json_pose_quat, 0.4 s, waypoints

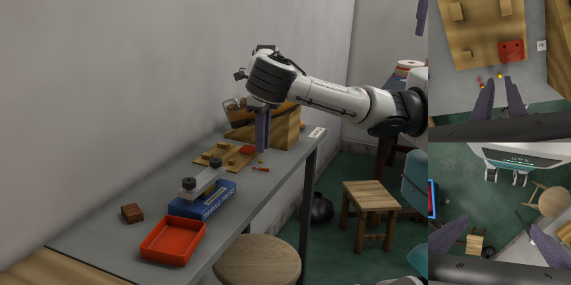R 303 -34 365, 0 0 -100, 0 100 0, 128. L 284 468 54, 0 0 -100, 81 -59 0, 21. Base. Camera -880 745 570, 91 -11 -39, -12 -99 0
{"right": {"position": [0.303, -0.034, 0.365], "rotation": [0.000, -0.001, -1.000, -0.001], "gripper": 0.128}, "left": {"position": [0.284, 0.468, 0.054], "rotation": [0.000, 0.892, 0.452, 0.001], "gripper": 0.021}, "base": [0.000, 0.000, 0.000]}

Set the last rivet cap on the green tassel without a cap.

{"left": {"position": [0.285, 0.470, 0.013], "rotation": [0.000, 0.892, 0.453, 0.000]}}
